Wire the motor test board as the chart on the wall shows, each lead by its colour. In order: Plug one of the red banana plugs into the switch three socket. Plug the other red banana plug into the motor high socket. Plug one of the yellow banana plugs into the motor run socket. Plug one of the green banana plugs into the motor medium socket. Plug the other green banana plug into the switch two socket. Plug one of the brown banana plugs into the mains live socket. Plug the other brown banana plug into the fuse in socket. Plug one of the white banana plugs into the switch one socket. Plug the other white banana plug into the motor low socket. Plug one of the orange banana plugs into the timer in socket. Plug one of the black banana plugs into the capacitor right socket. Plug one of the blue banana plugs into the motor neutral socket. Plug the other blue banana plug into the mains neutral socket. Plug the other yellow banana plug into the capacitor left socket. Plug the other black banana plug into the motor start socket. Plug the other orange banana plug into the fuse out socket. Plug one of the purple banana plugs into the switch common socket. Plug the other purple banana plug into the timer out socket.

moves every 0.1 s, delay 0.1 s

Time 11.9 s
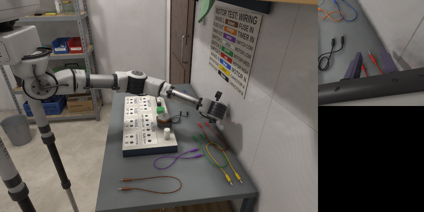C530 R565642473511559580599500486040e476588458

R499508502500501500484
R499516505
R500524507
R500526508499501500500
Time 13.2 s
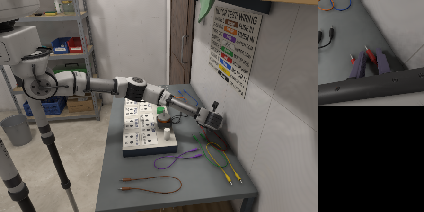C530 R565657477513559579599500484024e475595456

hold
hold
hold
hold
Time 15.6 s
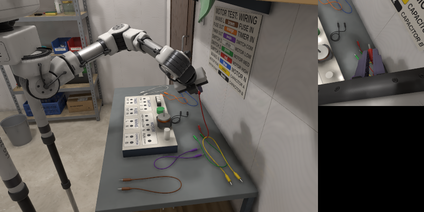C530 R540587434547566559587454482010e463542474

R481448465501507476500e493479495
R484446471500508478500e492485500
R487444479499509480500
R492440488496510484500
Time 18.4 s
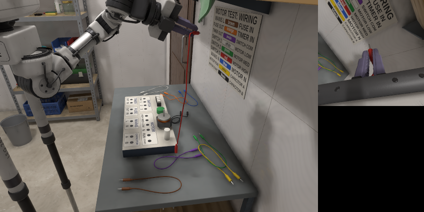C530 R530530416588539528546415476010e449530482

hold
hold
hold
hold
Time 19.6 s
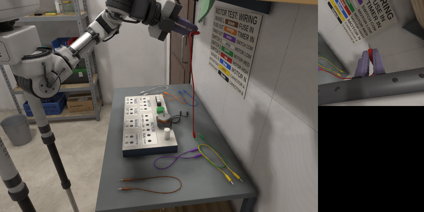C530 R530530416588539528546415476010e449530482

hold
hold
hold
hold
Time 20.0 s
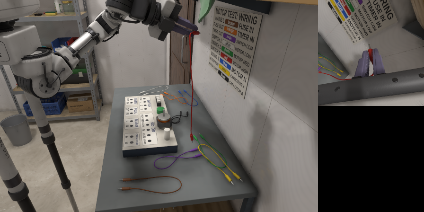C530 R530530416588539528546415476010e449530482

hold
hold
hold
hold
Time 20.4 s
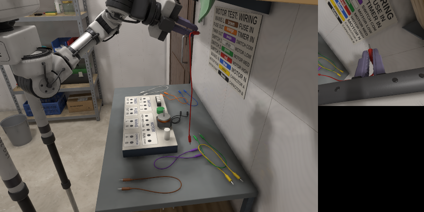C530 R530530416588539528546415476010e449530482

hold
hold
hold
hold
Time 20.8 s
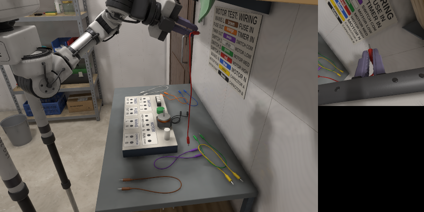C530 R530530416588539528546415476010e449530482

hold
hold
hold
hold
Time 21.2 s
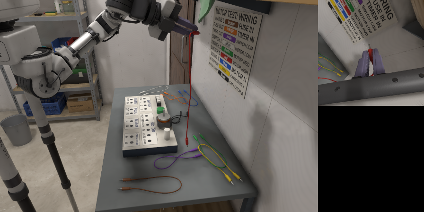C530 R530530416588539528546415476010e449530482

hold
hold
hold
R499500502
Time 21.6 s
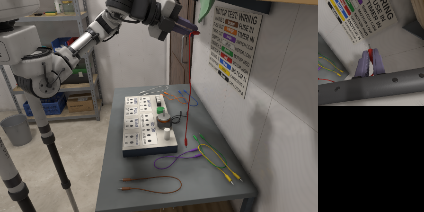C530 R530530416588539528546415476010e449530482

R497500505
R496500510
R494500515
R492500520498499500500
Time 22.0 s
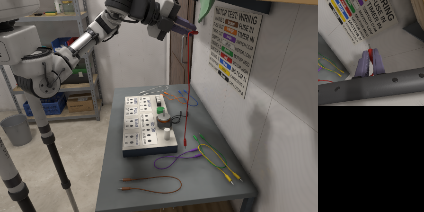C530 R529530418588539528546415476010e448531484

R490500524497498500500e483508516
R489501529495496500500e481509517
R487501533492494500500
R484502538490492500500
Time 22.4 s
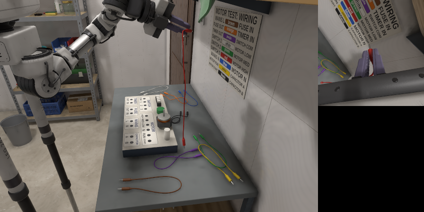C530 R525530428587540528546414481010e441535490

R482502543488491500500
R480502548488490500500e472520521
R478502552488490500500e468522521
R476502555489490500500e455513520
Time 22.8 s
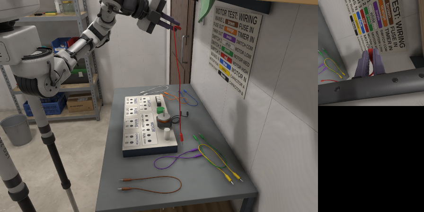C530 R517531446583545532547412501010e431544499

R475502557488490500500e449511518
R473501558488490500500e454517515
R473502558489490500500e462524512
R473503558489489499500e466525509
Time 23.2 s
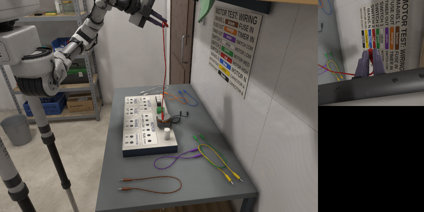C530 R507531470578551535545414524010e412551507

R472503557489488499500e467523507
R471503557490488499500e468522505
R470504557490489499500e470519502
R470504556490489499500e471518501
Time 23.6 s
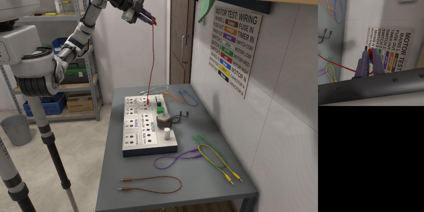C530 R495533495573556539539419544010e398561510

R470503556490488499500e475515500
R469503556490487498500e478512498
R469504556490487498500e479511498
R469503555491488498500e481506497
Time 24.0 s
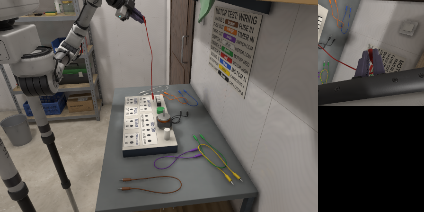C530 R482535519567561542528426562010e387567510

R470502554491488498500
R470504553491487498500
R471503551492487498500
R472503548492487498500
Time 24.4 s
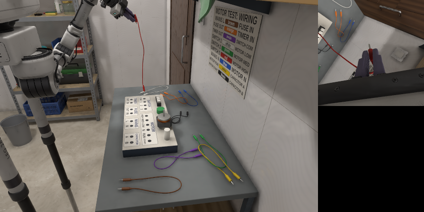C530 R469536543561565545514436575010e380570510

R474504545492487498500e492496498
R476508542493487498500e492497498
R477514539493487497500e494501499
R479523533493487497500
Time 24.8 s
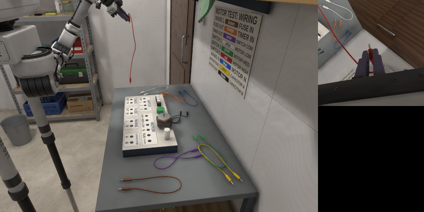C530 R458538562554569548497445583010e377569509

R482529527493488498500
R486536519494488498500
R490539512494488498500
R494539503494488497500e493526496
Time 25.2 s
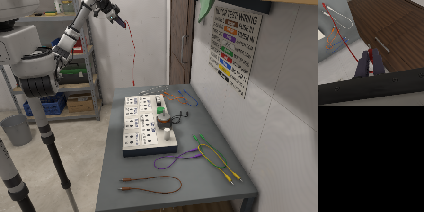C530 R450550574548572550479454587010e375575509

R497538496494488497500e493526495
R500537488495487498500e494527494
R504536482494487498500
R507534476494487497500
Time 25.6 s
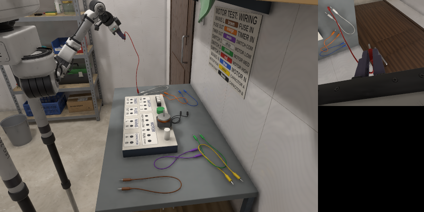C530 R449567573542575552462462584010e373587506

R510533470494487497500
R515532462495486497500e496517494
R519531455495486497500e488502496
R521531451495486497500e486492498
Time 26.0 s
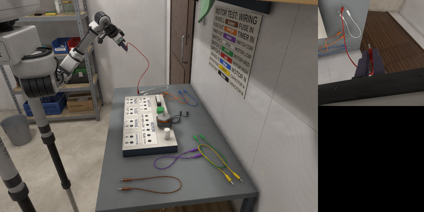C530 R453581560535577554444471577010e372597504

R522532449495486497500e488482501
R523533449495486497500e494478504
R524533450495486496500e502474507
R525534451495485496500e510468510
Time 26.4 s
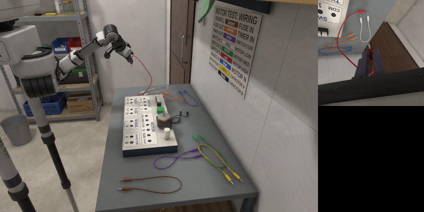C530 R462595539526579556427478565010e368592504

R525535451495484496500e522469512
R525537454496484496500e532475512
R525538457496485496500e537480511
R522539462497487496500e539483508
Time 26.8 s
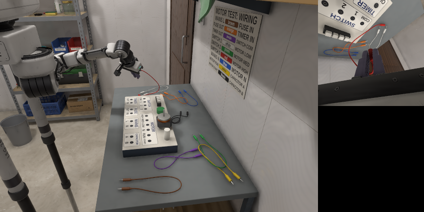C530 R472610518518581556413486548010e376580508

R518540468498490497500e536493505
R512540476499494498500e527505502
R508537484
R505530490
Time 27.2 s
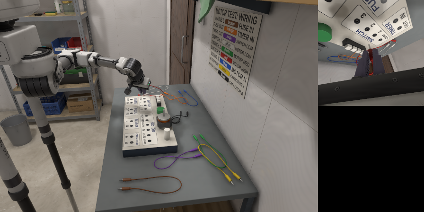C530 R480627504513581557406491534010e391576511

R503522494499500500500
R501514497
R500508499
hold
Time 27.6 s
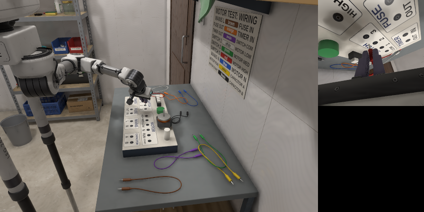C530 R481637501513582556406491534010e394582510

hold
hold
hold
hold
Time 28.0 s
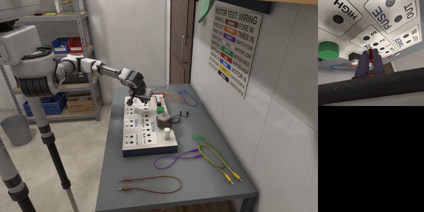C530 R481638501513582556406491534010e394583510

R500503499501500499500
R500506498501500498500
R500508498501500498500
R501508498e500503500
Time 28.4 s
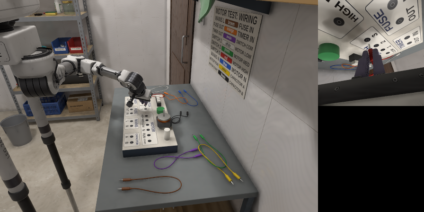C530 R481639501514581557406493534010e394584510

R501508499500500499500e500501500
R500507500
R499505500
R499507500
